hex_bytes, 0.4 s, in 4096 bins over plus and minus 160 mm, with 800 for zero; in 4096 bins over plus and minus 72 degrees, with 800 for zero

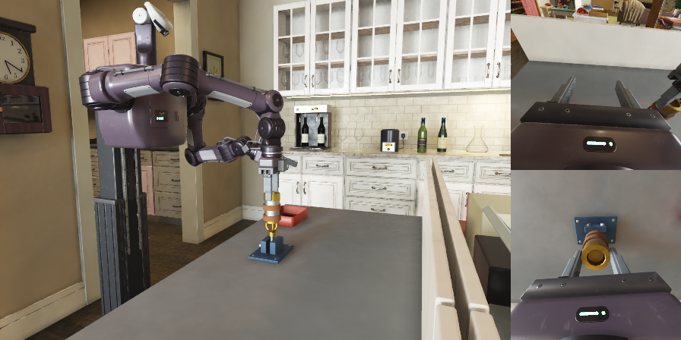R 49 229 1095, 0 100 0, 37 0 93, 50. L 124 159 1293, 85 31 -43, -46 0 -89, 76. Base. Camera 420, 0 14 99, 100 1 0

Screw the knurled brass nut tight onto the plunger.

80080080080180197194A8008008008008008004FA800800800
